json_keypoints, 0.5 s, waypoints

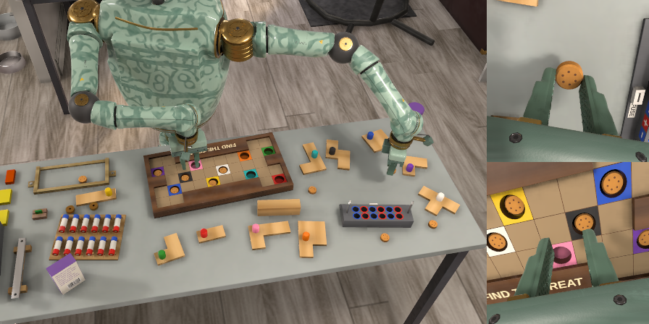R 287 134 962, 1 0 -100, 46 -89 0, 31. L 147 772 946, -1 1 -100, 100 -5 -1, 26. Base. Camera 1271 514 2195, -64 -13 -76, -21 98 1
{"right": {"points": [285.9, 134.1, 1082.5, 275.1, 157.2, 962.4, 298.4, 111.5, 962.5]}, "left": {"points": [147.3, 771.1, 1065.7, 169.8, 771.1, 945.6, 123.6, 773.2, 945.8]}, "base": [0.0, 0.0, 0.000]}

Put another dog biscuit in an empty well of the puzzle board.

{"right": {"points": [285.7, 134.7, 1082.4, 274.9, 157.7, 962.4, 298.3, 112.0, 962.5]}, "left": {"points": [147.1, 771.8, 1065.4, 169.0, 771.6, 945.3, 124.1, 773.7, 945.5]}, "base": [-17.6, 52.6, 0.032]}
